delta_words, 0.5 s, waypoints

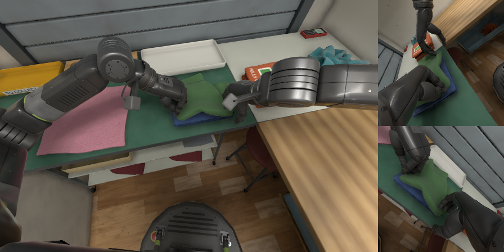R 125 399 288, 1 100 -4, -32 4 95, 47, tips 15 16 125, 21 78 125, 4 77 125, -13 78 121, -28 79 109. L -47 410 300, 0 100 0, -97 0 -23, 0, tips 13 -55 119, 21 -45 124, 2 -50 125, -12 -47 122, -28 -49 109. Base. Head 5 50. Camera 1258, -1 85 52, 100 1 0

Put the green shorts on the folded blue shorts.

R right 4 up 1 near 10 tipnear 2 tipright 1 close 1t500499500i501498500m500500500r500500500l500500500 L down 1 tipaway 0t508471480i496522488m503511494 B500500500 E500500
